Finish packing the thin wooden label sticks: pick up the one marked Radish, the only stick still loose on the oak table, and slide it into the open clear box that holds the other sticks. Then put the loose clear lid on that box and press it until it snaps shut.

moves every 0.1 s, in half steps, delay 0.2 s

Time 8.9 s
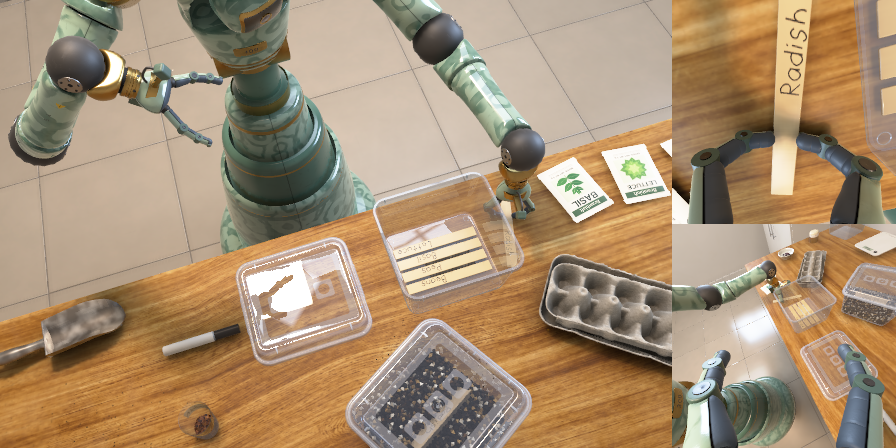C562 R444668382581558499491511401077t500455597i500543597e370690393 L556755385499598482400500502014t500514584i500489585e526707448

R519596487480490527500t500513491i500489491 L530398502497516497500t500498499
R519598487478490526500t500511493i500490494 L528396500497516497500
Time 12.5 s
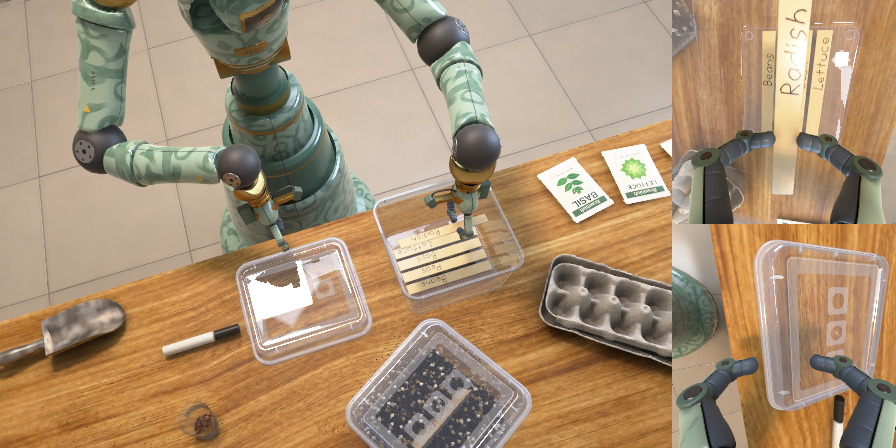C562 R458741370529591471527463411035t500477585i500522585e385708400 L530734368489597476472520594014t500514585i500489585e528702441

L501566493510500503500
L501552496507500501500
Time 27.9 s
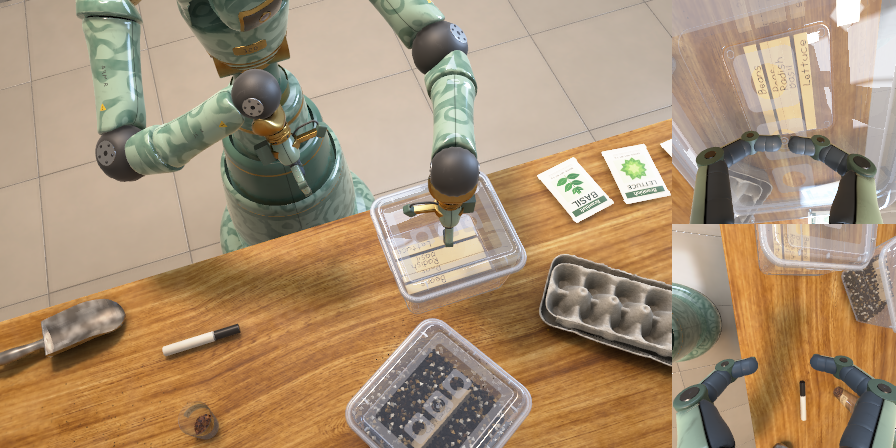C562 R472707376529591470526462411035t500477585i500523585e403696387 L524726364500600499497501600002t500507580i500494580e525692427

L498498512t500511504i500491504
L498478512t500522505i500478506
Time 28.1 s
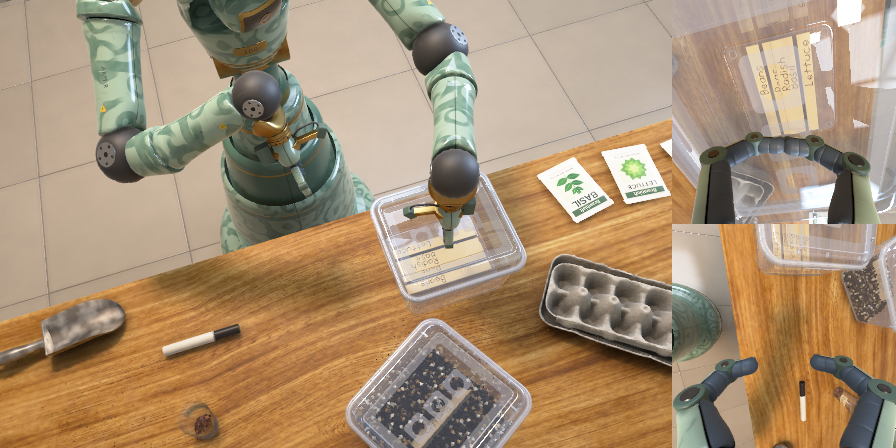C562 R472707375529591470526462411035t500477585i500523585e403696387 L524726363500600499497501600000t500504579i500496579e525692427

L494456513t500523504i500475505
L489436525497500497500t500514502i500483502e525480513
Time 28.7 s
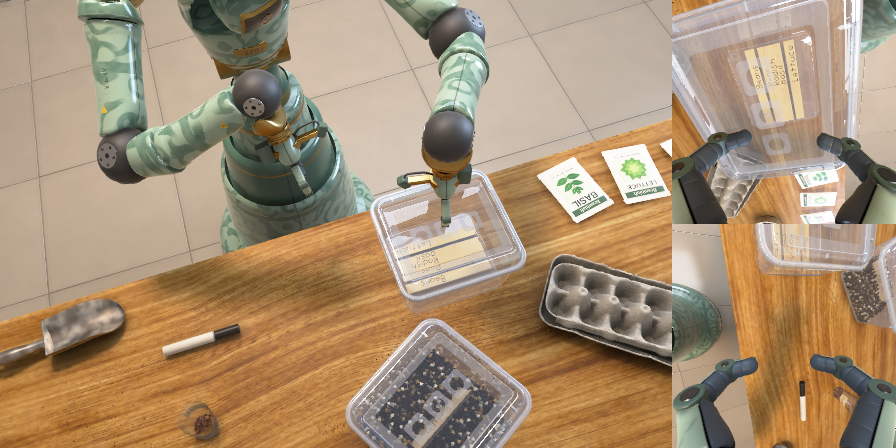C562 R472707376529591470526462411035t500477585i500523585e403696387 L522712370502600495497505600045t500528585i500473585e531688431

L479468547481500492500t500499499e529478540
L487484525490500497500
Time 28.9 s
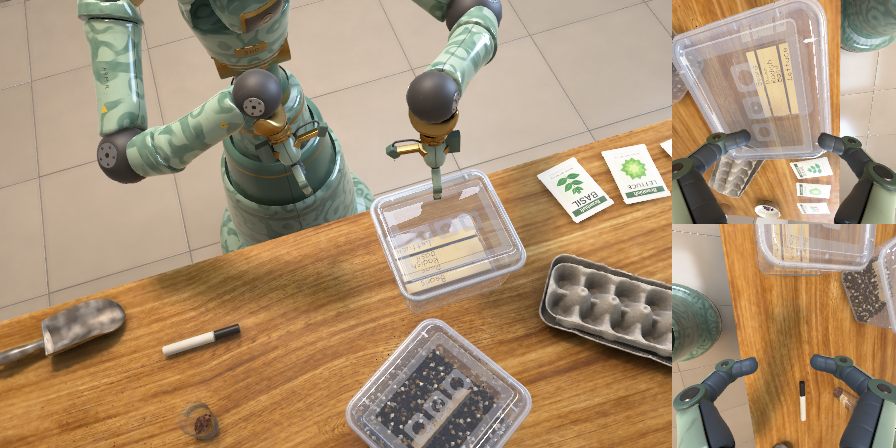C562 R472707376529591470526462411035t500477585i500523585e403696387 L519706378507598484497516599045t500529585i500472585e538685438

L494492508
hold
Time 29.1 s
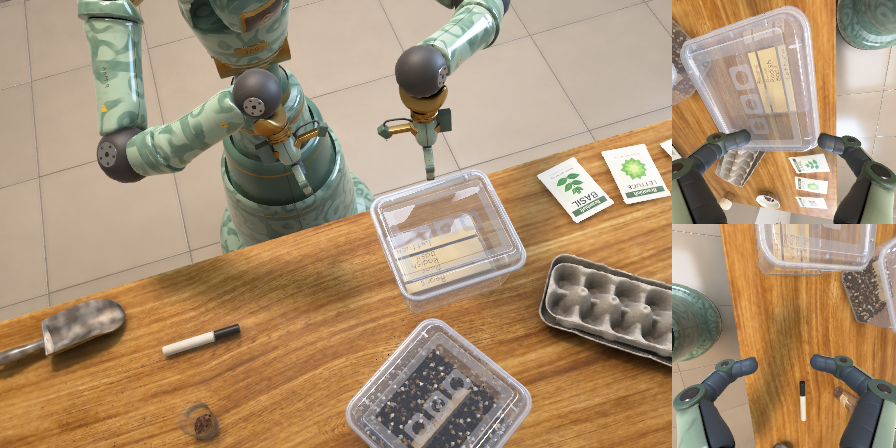C562 R472707376529591470526462411035t500477585i500523585e403696387 L518704382509597478498522597045t500528585i500472585e541682444

hold
hold
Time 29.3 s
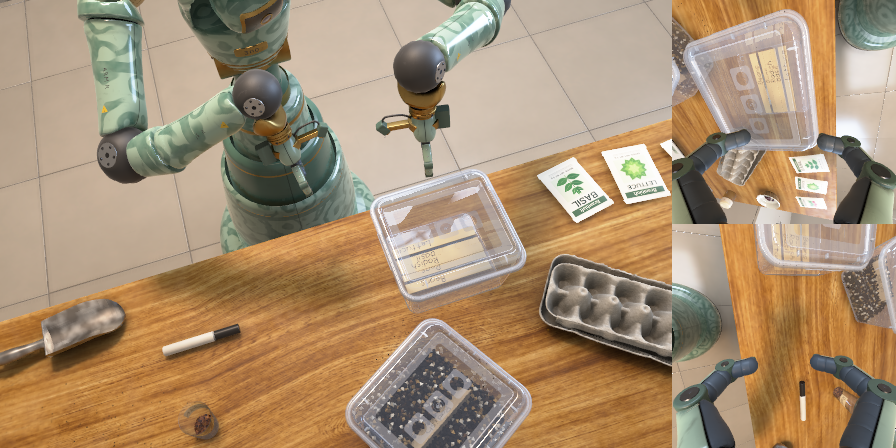C562 R472707376529591470526462411035t500477585i500523585e403696387 L517703382509597478497523597045t500528584i500472585e542682444

hold
L497500500
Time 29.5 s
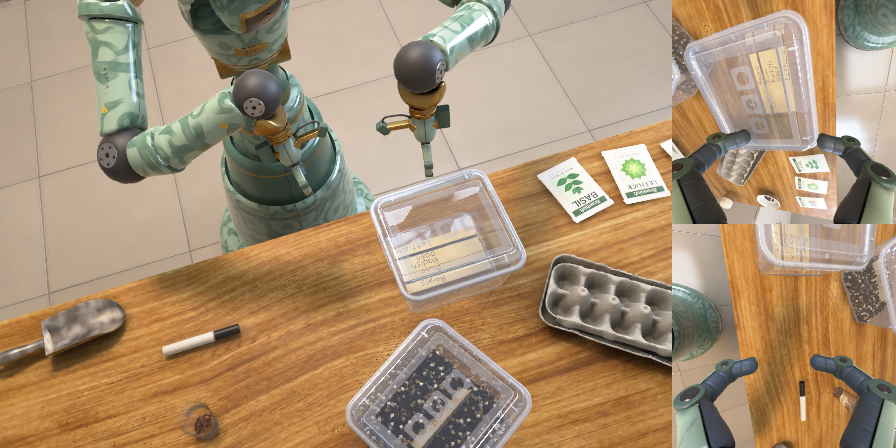C562 R472707376529591470526462411035t500477585i500523585e403696387 L517703382509597478497523597045t500528584i500472585e542682444

hold
hold
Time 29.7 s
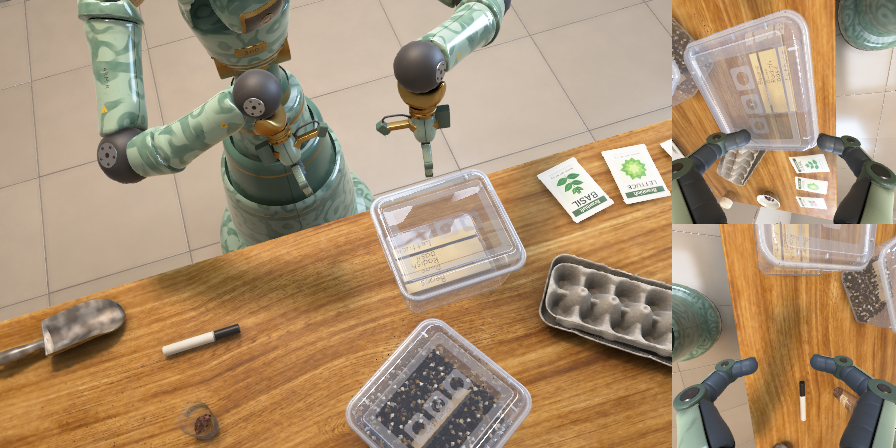C562 R472707376529591470526462411035t500477585i500523585e403696387 L517703382509597478497523597045t500528584i500472585e542682444

hold
hold
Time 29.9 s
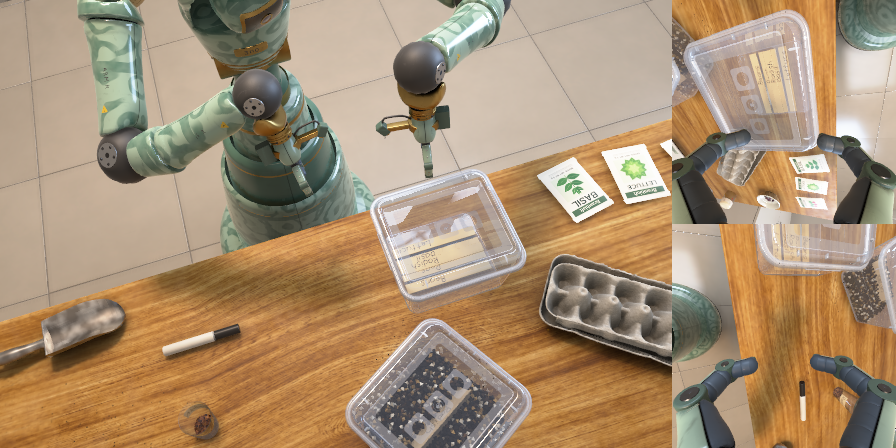C562 R472707376529591470526462411035t500477585i500523585e403696387 L517703382509597478497523597045t500528584i500472585e542682444

done
